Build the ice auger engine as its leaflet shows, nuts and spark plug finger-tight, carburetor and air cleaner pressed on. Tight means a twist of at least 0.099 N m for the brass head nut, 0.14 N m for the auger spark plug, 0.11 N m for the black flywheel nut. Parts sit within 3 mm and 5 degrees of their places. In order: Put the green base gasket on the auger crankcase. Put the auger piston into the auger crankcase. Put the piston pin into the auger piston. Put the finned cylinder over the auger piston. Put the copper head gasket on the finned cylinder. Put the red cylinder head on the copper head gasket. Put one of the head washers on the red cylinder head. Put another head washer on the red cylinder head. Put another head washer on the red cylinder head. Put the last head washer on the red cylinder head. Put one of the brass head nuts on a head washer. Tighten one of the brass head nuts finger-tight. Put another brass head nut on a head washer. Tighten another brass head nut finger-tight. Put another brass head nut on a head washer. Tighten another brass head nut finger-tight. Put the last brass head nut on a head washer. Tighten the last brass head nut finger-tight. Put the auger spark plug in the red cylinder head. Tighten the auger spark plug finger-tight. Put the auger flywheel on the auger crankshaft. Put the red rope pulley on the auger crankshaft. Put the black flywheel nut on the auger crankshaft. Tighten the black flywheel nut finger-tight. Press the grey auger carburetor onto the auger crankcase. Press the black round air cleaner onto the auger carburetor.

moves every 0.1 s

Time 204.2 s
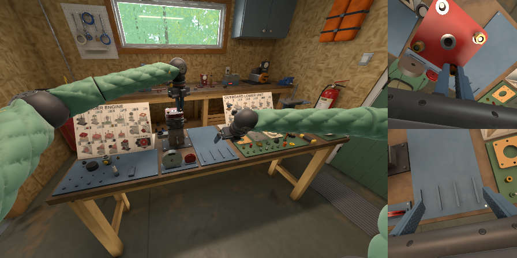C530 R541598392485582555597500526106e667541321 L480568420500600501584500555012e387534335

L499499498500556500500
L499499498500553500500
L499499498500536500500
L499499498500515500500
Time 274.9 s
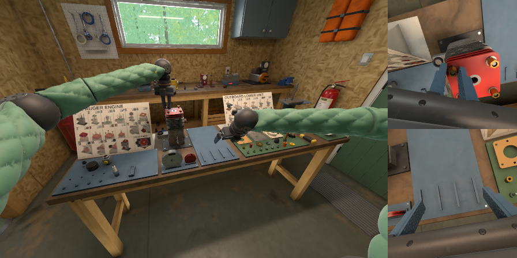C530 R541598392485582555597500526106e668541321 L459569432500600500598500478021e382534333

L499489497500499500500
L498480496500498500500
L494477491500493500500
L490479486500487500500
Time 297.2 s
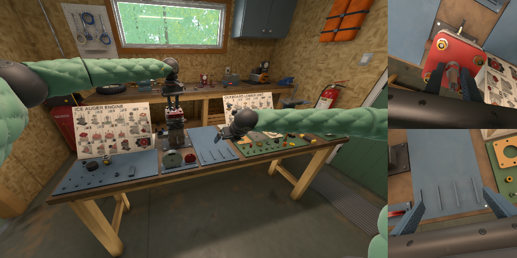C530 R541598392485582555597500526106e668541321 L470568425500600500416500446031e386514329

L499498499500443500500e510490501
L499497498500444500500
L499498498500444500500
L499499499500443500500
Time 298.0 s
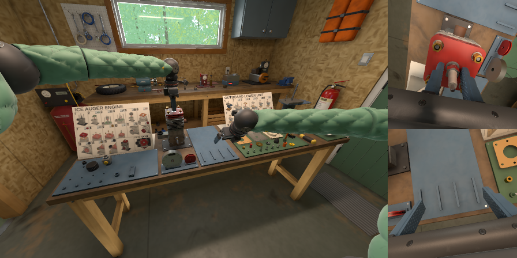C530 R541599392485582555597500526106e668541321 L470568425500600500534500406031e389504327

L499498498500498500500
L499498499
L499498499500500500479
hold
hold
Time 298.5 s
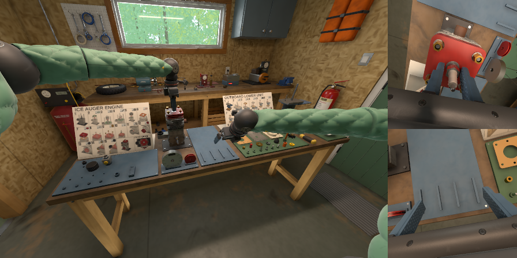C530 R541599392485582555597500526106e668541321 L470568425500600500534500406021e389504327

hold
hold
hold
L499498499500513500500
L499498499500535500500
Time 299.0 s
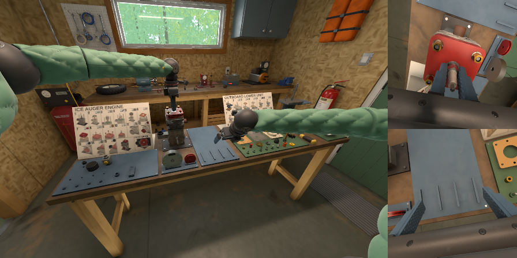C530 R541599392485582555597500526106e668541322 L470568426500600500527500404020e389504327

L499498499501550500500
L499499499501556500500
L499498499500556500500e503518508
L499498499500556500500
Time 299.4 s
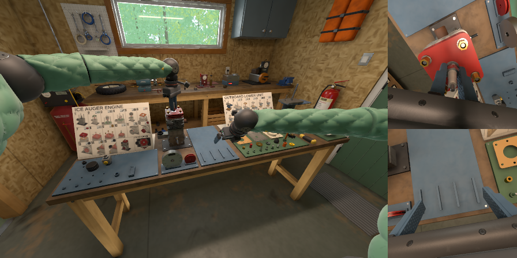C530 R541599392485582555597500526106e668541321 L470568425500600500452500412020e387510328

L500498499501556499500
L500498499500557499500
L499498499500557500500
L499498499500556499500e505515507
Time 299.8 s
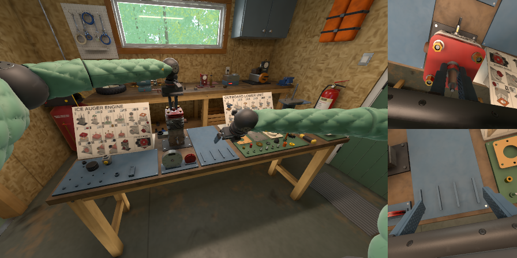C530 R541598392485582555597500526106e668541321 L470568425500600500403500477020e386516330

L499499499500556499500
L499499499500556500500
L499499499500557499500
L500499499500557499500
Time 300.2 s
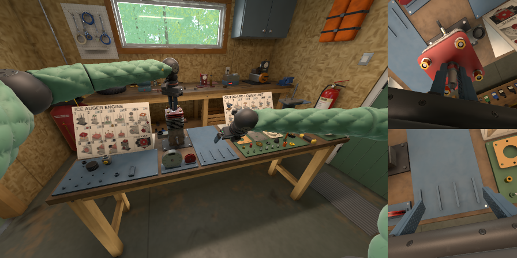C530 R541598392485582555597500526106e668541321 L470568425500600500418500557020e385520331

L499499499500556500500
L499499499500557499500e506513507
L499499499500556499500
L499499499500557500500
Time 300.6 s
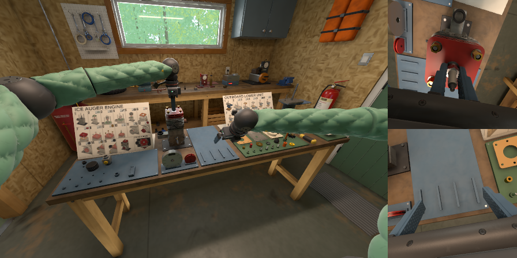C530 R541598392485582555597500526106e668541321 L470568425500600500487500599020e384524332

L499498499500557500500
L500498499500557499500
L499499499500557500500
L499499499500556500500e507508505
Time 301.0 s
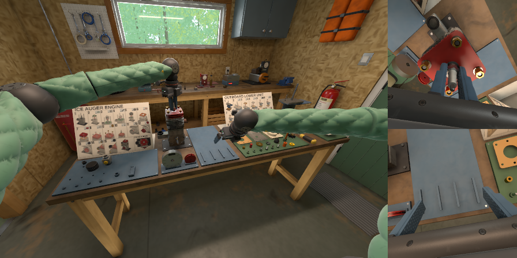C530 R541598392485582555597500526106e668541321 L470568425499600500566500575020e384528333

L499499499500556500500
L499499499500556500500
L499499499500550500500
L499498499500539500500
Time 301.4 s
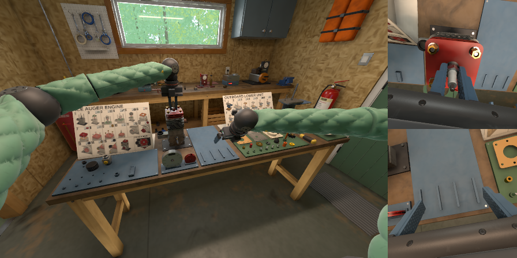C530 R541598392485582555597500526106e668541322 L470568426500600500599500513020e384530333

L499498499500525500500
L499498499500511500500
L499498499500503500500
hold
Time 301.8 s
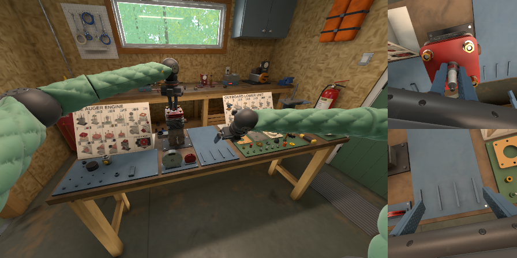C530 R541598392485582555597500526106e668541321 L470568426500600500598500482020e384531333

hold
L499498499500499500511
hold
hold
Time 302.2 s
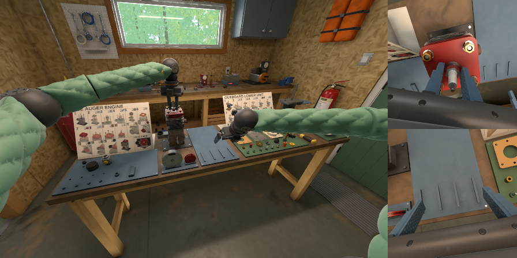C530 R541598392485582555597500526106e668541321 L470568426500600500598500482030e384531333

hold
L500499498500487500500
L500499498500465500500
L500498498500450500500
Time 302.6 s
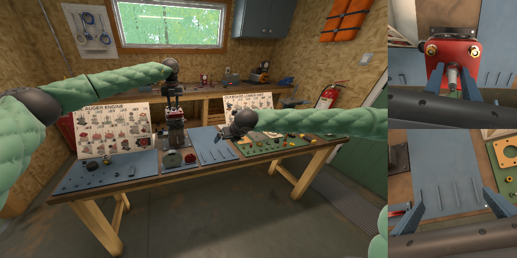C530 R541598392485582555597500526106e668541321 L470568426500600500600500507031e384531333

L500498498500445500500e507495502
L499498498500443500500
L499498498500444500500
L499499499500444500500
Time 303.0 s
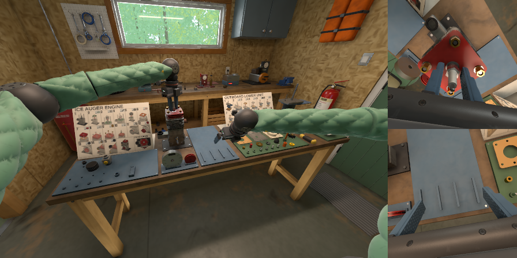C530 R541598392485582555597500526106e668541321 L470568425499600500555501584031e384527333

L499498499500444500500
L500498499500443500500
L500498498500445500500e508494502
L499498498501444500500
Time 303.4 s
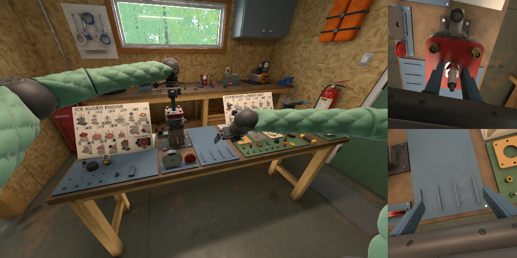C530 R541598392485582555597500526106e668541321 L470568425500600499474501597031e385524332

L499497498501444500500
L499499499500444500500
L499499499500445500500
L499499499500443500500
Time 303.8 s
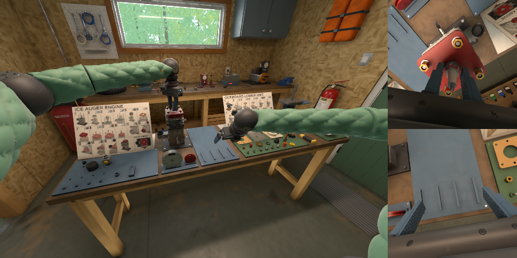C530 R541598392485582555597500526106e668541321 L470568425500600499411500546031e385521331

L500498498500443500500e508492501
L500498498500444500500
L499498498500444500500
L499498499500443500500
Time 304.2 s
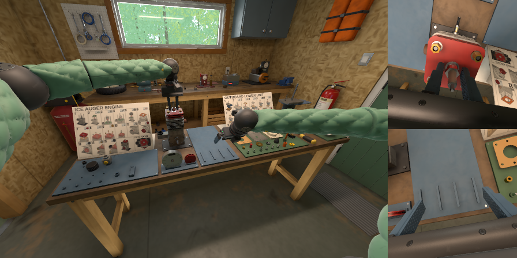C530 R541599392485582555597500526106e668541321 L470568425500600499403500474031e386516330

L499498499500444500500
L499498499500443500500
L500498498500445500500e511490501
L500498498500445500500
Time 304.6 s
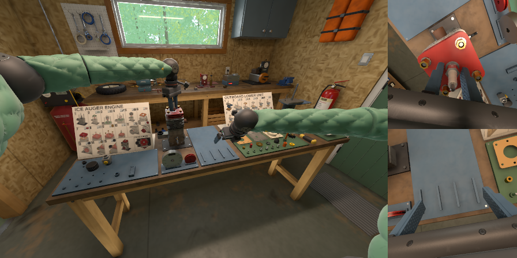C530 R541598392485582555597500526106e668541321 L470568425500600500463500407031e387510328

L500498498500444500500
L499498499500449500500
L499499499500460500500
L499498499500475500500
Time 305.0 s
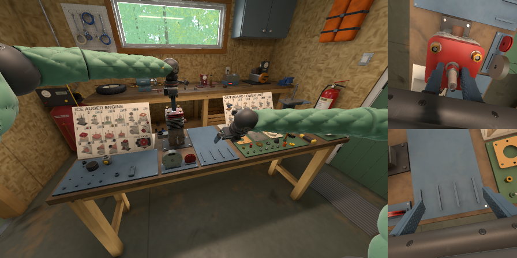C530 R541598392485582555597500526106e668541321 L470568426500600500529500404031e389505327

hold
L499498498500497500500
hold
L499498499500500500479
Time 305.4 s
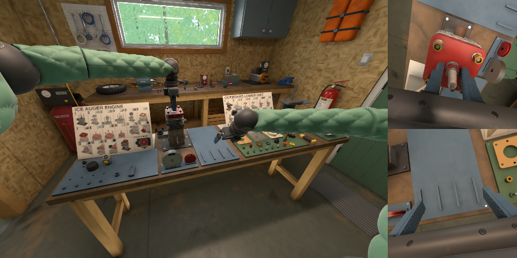C530 R541598392485582555597500526106e668541321 L470568425500600500535500406031e389504327

hold
hold
hold
hold
hold
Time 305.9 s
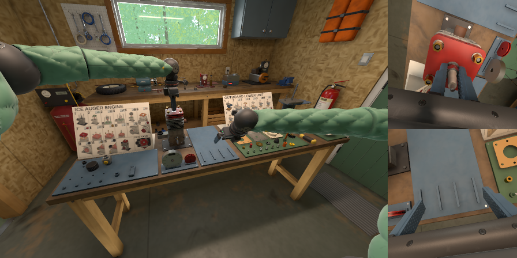C530 R541598392485582555597500526106e668541322 L470568426500600500534500406020e389504327

L499499499500513500500
L499499499501535500500
L499499499501551500500
L499499499500555500500
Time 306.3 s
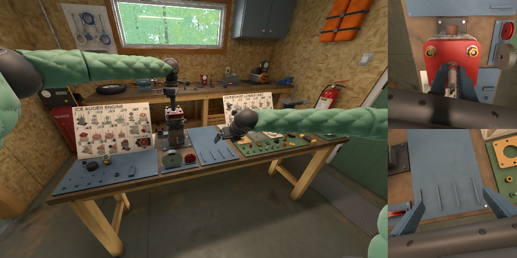C530 R541598392485582555597500526106e668541322 L470568425500600500492500400020e388508328

L499499499500557500500e502519508
L499499499501557499500
L499499499501557499500
L499499499500556500500
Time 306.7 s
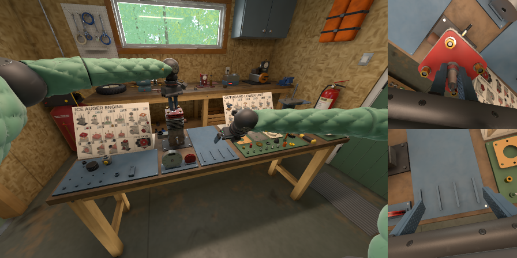C530 R541598392485582555597500526106e668541322 L470568425500600500421500439020e386514329

L499499499500557500500e505515507
L499499499500557499500
L499499499500557499500
L499499499500556499500
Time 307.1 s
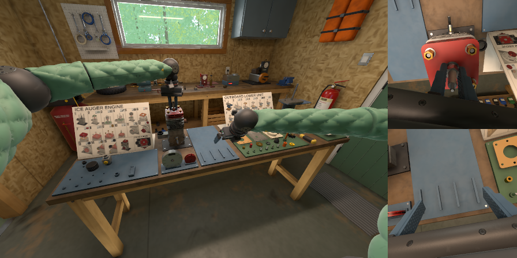C530 R541598392485582555597500526106e668541322 L470568425500600500402500518020e385518330

L499499499500557499500
L500499499500556499500
L500499499500556499500e506512506
L500499499500557499500
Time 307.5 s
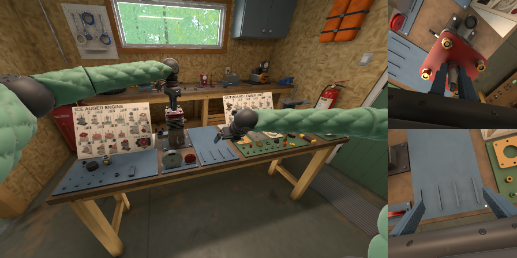C530 R541598392485582555597500526106e668541321 L470568425499600500449500586020e385522331

L500499499500556499500
L500499499500556499500
L500499499500556500500
L500499499500557500500
